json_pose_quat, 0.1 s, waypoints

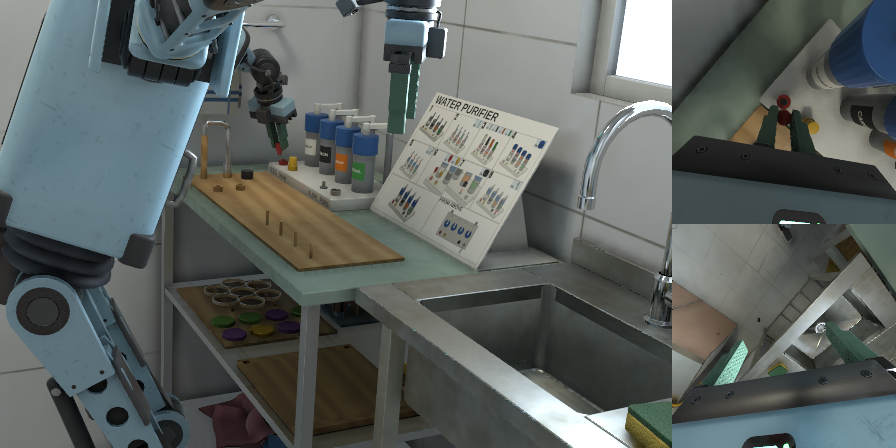R 333 -371 353, 0 0 -100, 42 91 0, 110. L 391 723 88, 28 24 -93, 67 -75 1, 18. Base. Camera -36 -1454 543, 25 93 -28, 97 -24 6
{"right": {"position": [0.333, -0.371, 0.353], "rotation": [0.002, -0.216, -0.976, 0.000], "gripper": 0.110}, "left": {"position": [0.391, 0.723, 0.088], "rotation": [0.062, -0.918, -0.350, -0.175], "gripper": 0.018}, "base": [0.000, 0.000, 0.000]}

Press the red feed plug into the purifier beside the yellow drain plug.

{"right": {"position": [0.334, -0.372, 0.353], "rotation": [0.002, -0.214, -0.977, -0.003]}, "left": {"position": [0.404, 0.735, 0.072], "rotation": [0.063, -0.920, -0.344, -0.175], "gripper": 0.000}}
